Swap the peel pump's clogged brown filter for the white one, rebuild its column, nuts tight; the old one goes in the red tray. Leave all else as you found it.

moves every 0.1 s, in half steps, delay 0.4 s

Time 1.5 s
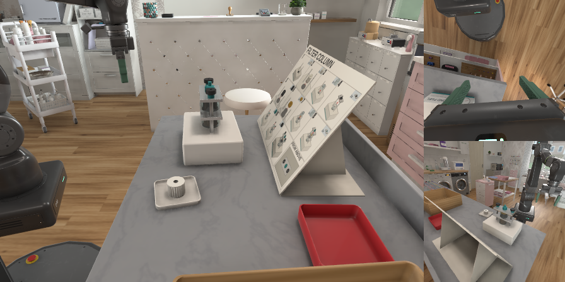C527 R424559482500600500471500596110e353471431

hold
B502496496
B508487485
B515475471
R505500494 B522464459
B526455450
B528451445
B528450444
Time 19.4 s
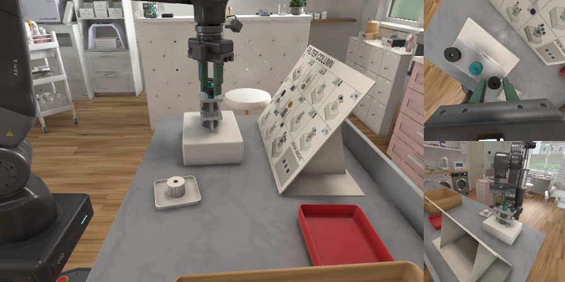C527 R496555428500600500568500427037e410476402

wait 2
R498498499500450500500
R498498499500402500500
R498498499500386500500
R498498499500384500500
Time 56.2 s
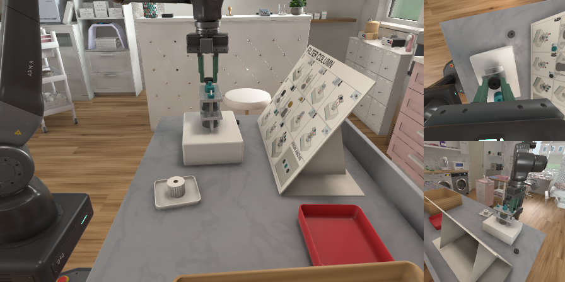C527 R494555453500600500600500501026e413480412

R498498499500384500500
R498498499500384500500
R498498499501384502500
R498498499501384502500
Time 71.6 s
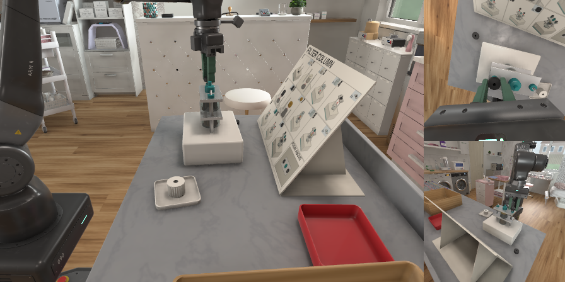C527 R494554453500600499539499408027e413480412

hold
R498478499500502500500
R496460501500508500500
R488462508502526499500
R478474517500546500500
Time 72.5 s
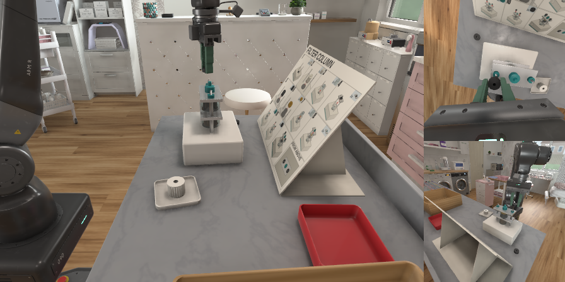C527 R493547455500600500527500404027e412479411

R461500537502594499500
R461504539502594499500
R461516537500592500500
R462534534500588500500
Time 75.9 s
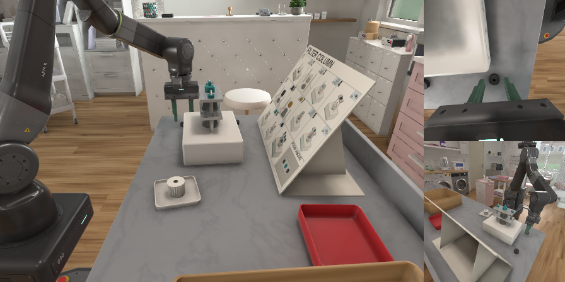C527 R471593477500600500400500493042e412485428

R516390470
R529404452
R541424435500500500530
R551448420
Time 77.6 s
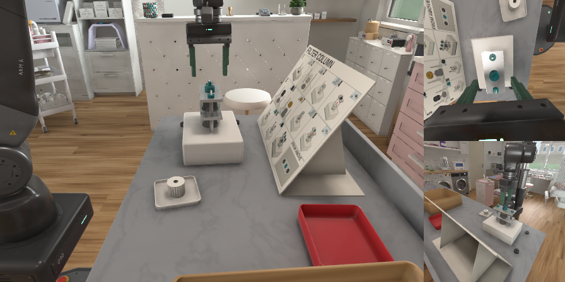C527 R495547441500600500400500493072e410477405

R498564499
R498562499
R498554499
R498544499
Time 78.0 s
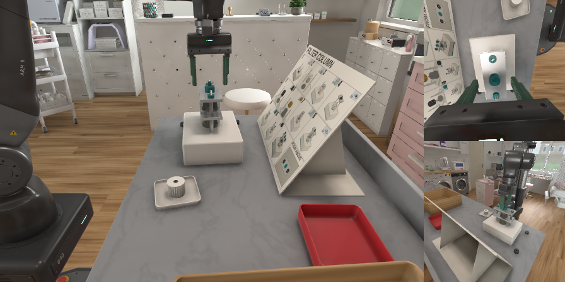C527 R495555441500600500400500493072e411478406

R498524499
hold
hold
R499498498500500500460
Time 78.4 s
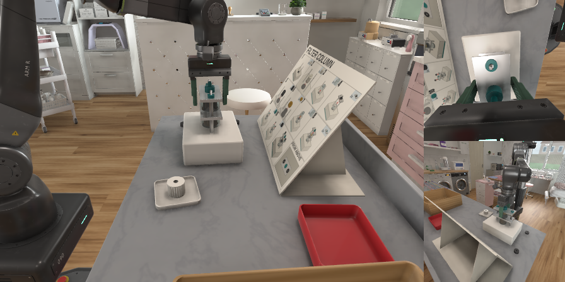C527 R495569441500600500400500493072e414479408

R499498498500500500460
R499500498500500500460
R498498499
R498498499500500500460
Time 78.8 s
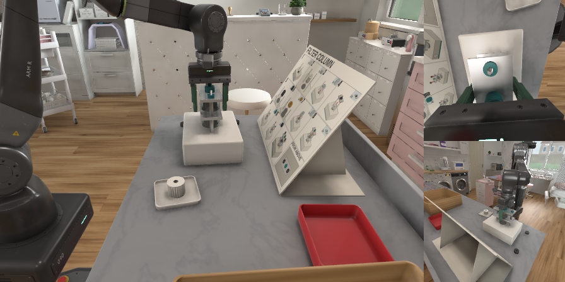C527 R495572441500600500400500493072e415480409

R498498499500500500490
R498498499500500500490
R498498499500500500490
hold
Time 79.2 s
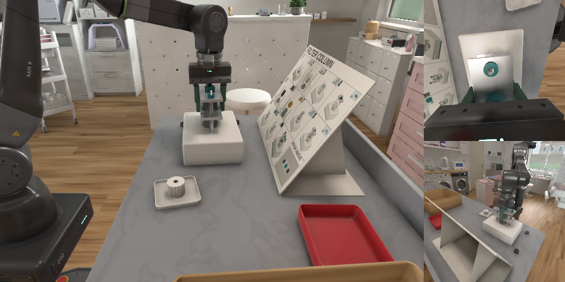C527 R495572441500600500400500493058e415480409

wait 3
R498478499
R498458499
R498444499
R497440497
R499438498
R499440498
R498442499
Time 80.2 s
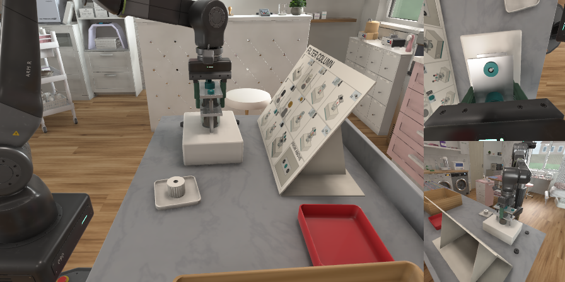C527 R495568441500600500400500493058e414479408

R497442497
R499446490
R502454479
R508466452
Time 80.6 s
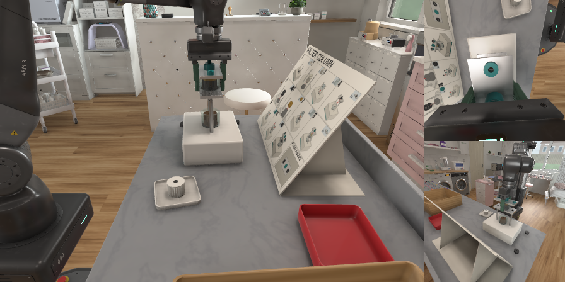C527 R495556441500600500400500493058e411478406

R515480425
R519496409
R519508404
R519522403
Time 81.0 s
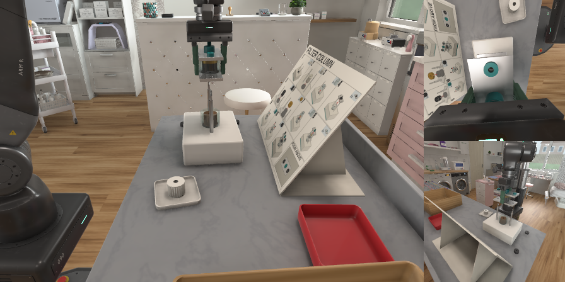C527 R495545439500600500400500493058e410477405

R518532407
R517542411
R517548416
R516556420
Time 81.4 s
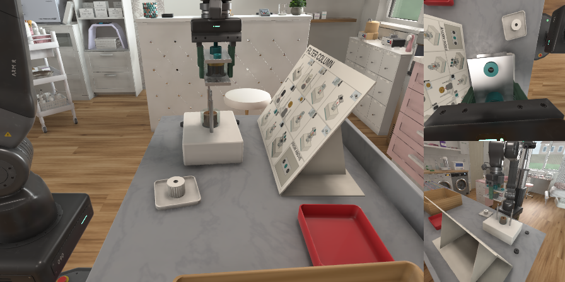C527 R500544420499600500400499493058e410476399

R514562423
R514566427
R512568430
R512570434
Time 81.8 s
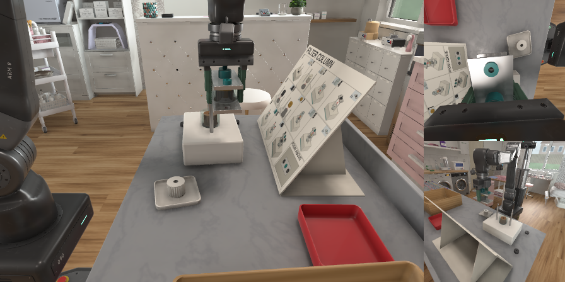C527 R504554401500600500400500493058e414477394

R513574438
R511580445
R509584453
R505582467
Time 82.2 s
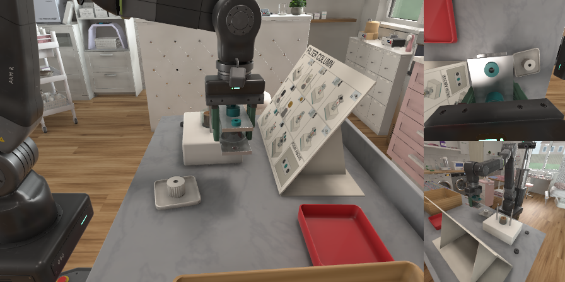C527 R508571382500600500400500493058e423480389

R501574483
R498554494
R498532499
R498512501
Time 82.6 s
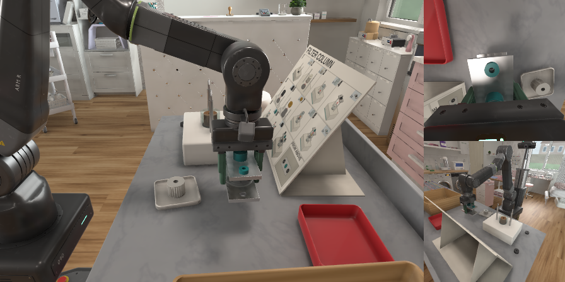C527 R511589371500600500400500493058e433485386

hold
hold
hold
hold
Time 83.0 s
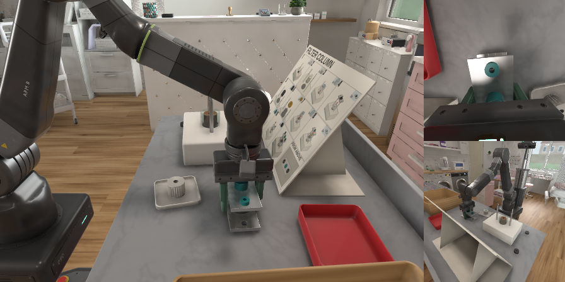C527 R511600369500600500400500493058e437488385

hold
hold
R499496502
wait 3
R498498501500500500514
hold
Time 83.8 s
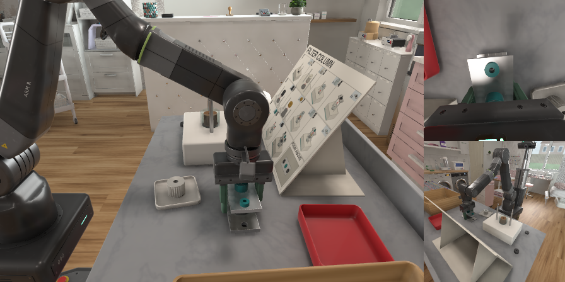C527 R511601369500600500400500493058e438488386

hold
hold
hold
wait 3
R498474499
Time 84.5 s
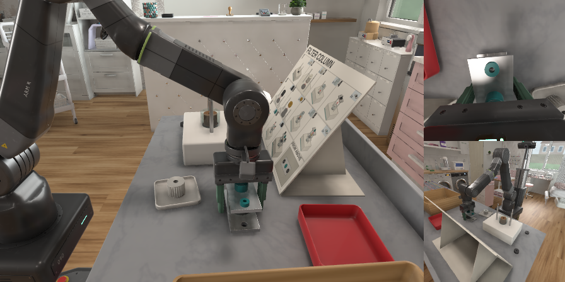C527 R511601369500600500400500493072e438488386

R498444501
R496412507
R494390516
R492380529
R488386545
R484398565
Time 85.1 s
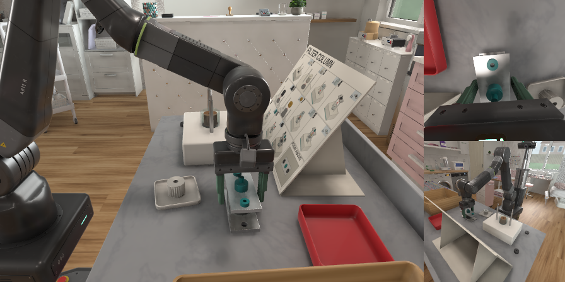C527 R511592370500600500400500493072e435486386

R480412585
R475428599
R474442608
R474452614
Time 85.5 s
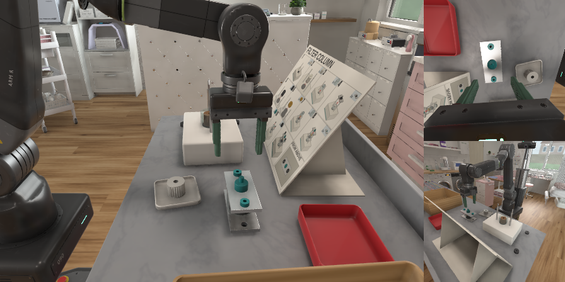C527 R509567378500600500400500493072e423480388

R472460617
R471472619
R471484619
R473504612
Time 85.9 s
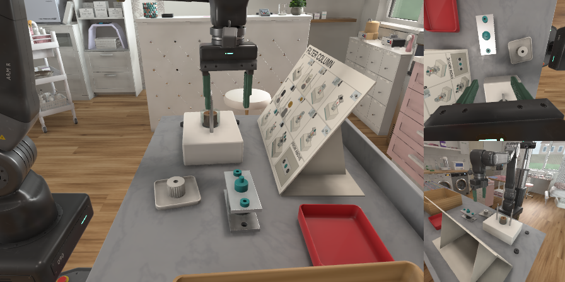C527 R504552400500600499400500493072e414477394

R477524599
R485548567
R490566536
R496566514
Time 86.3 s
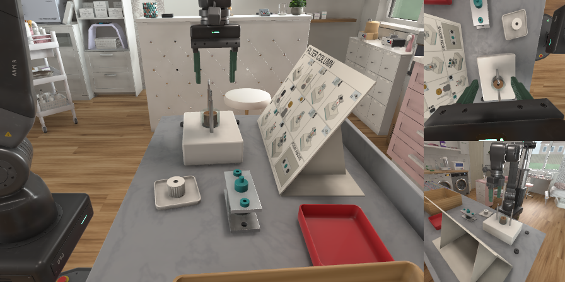C527 R498547427500600499400500493072e410476400

R498554501
R497530497
R498508499
hold
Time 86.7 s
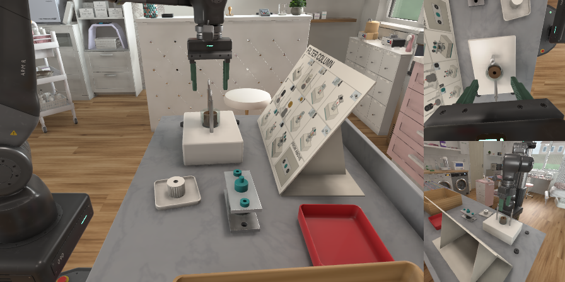C527 R495558440500600499400499493072e412478406

hold
hold
hold
R499498496
hold
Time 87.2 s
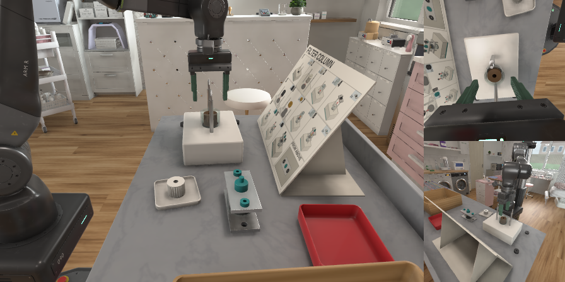C527 R495564440500600500400500493072e413479407

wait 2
R497514497
R497528497
R498538499
R499544498
R499540498
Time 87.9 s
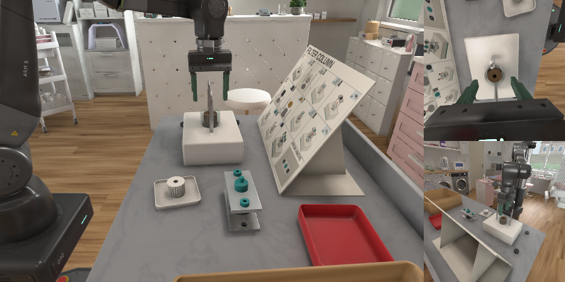C527 R495564440500600500400500493072e413479407

R498530499
R498516499
hold
hold
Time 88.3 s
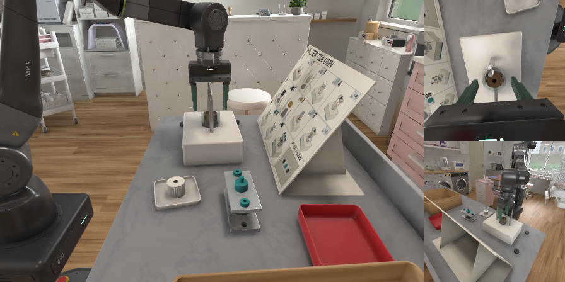C527 R495573440499600500400499493072e416480409

R498498499500500500474
hold
hold
hold
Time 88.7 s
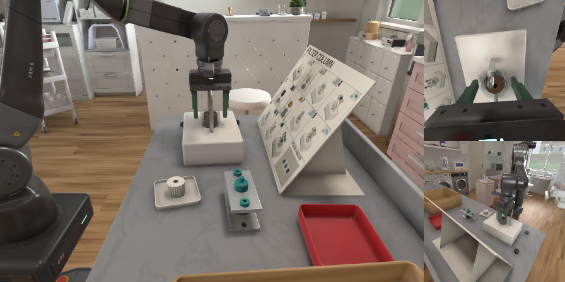C527 R495577440499600500400499493072e417480409

hold
hold
hold
hold
R498472499
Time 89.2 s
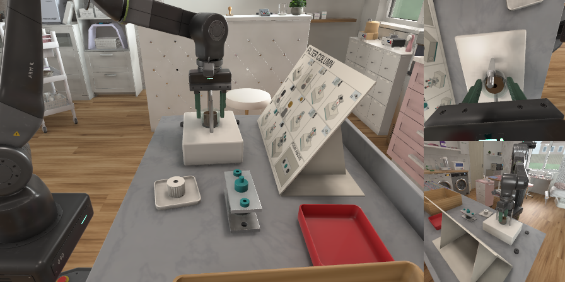C527 R495577440499600500400499493055e417480409

R498442499
R499412498
R499390498
R500382494
R500390487
R505420475
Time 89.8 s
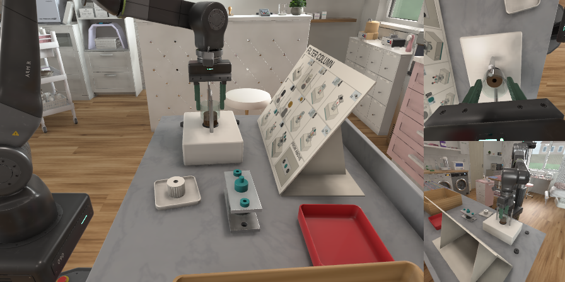C527 R495568440500600500400500493055e415479408

R509452460
R516480435
R522498412
R527512394
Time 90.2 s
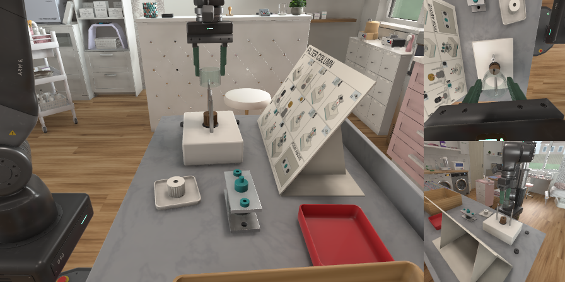C527 R496544438500600500400500493055e410477405

R529528387
R527552396
R522578414499500498500
R515600439
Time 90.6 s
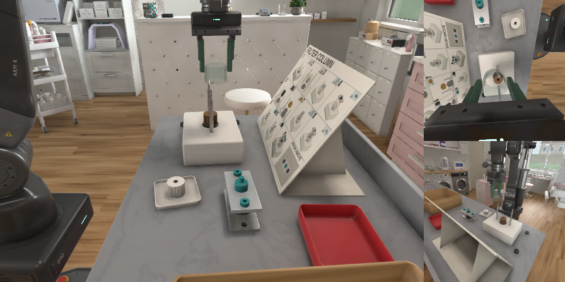C527 R500541422499600500400499493055e410476401

R508614462
R503622482
R501622496
R498610501
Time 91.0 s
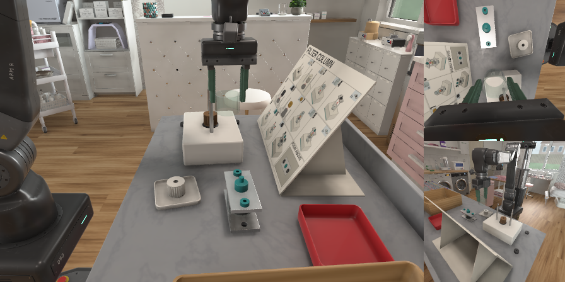C527 R506555401500600500400500493055e415477395

R496594501
R496566499
R498538499
R498514501
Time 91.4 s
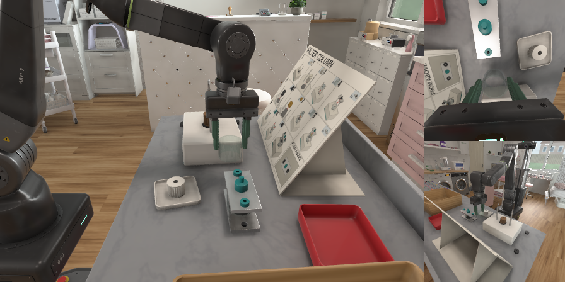C527 R507582398500600500400500493055e423481396

R498504501
hold
hold
hold
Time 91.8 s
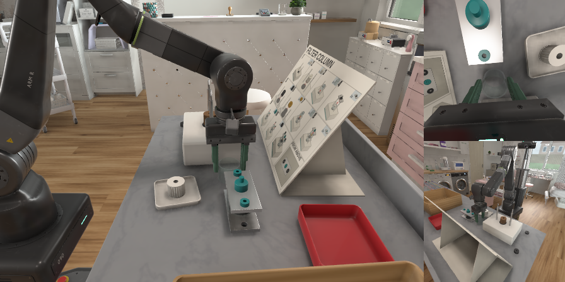C527 R507595398500600500400500493055e430484397

R498500499500500500517
hold
hold
hold
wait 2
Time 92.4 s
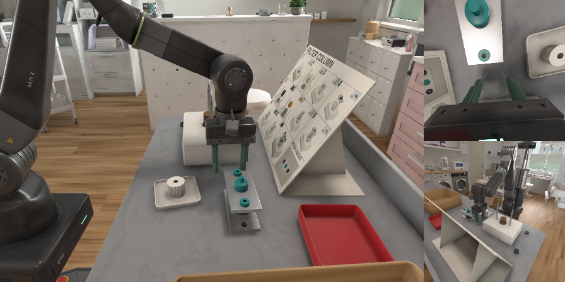C527 R507595398500600500400500493055e430484397

hold
R500498500
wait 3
R498474499
R498448499
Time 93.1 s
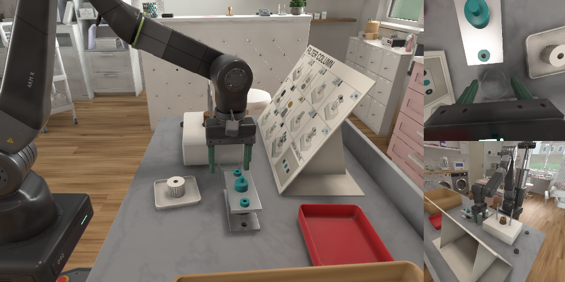C527 R507595398500600500400500493072e430484397

R498420501
R498398501
R495386506
R494386514
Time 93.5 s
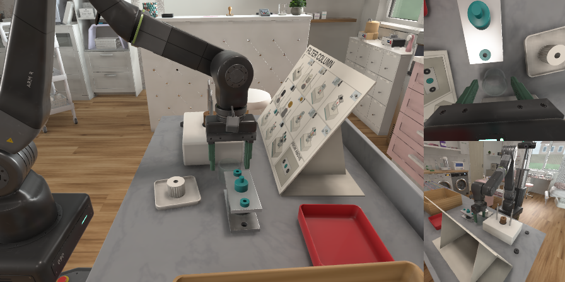C527 R507589398500600500400500493072e427483397

R489392534
R484402553
R477422576
R472444594500500500484
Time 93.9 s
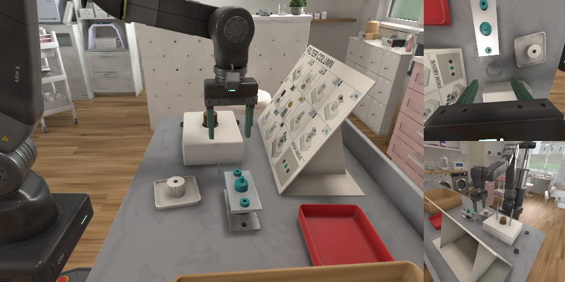C527 R506569399500600500400500493072e420479395

R469470605
R469492607
R472514596
R477534576
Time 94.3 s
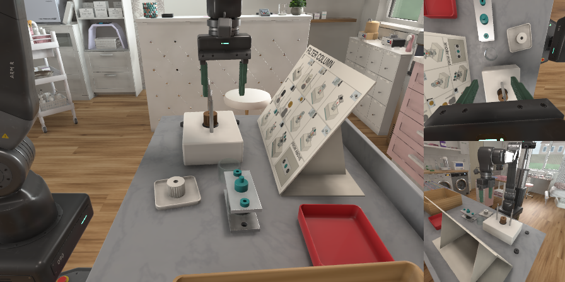C527 R503549413500600500400500493072e413477397

R485556546
R492570521
R497564505
R498550501
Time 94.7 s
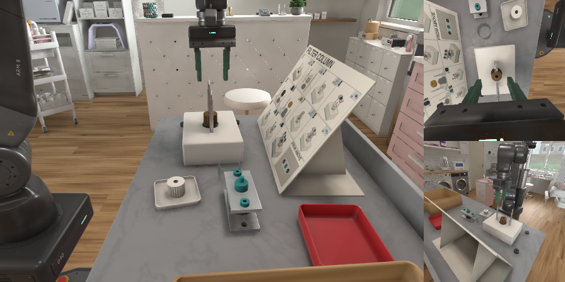C527 R496550437500600499400500493056e410477405

R498526499
R498506499
hold
hold
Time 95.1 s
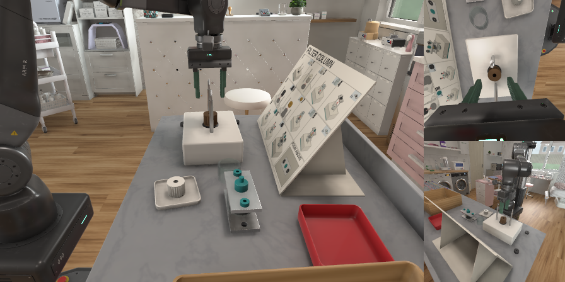C527 R495563440500600499400500493056e412478407

R499512498
R499528498
R498540499
R498544499
R498540499
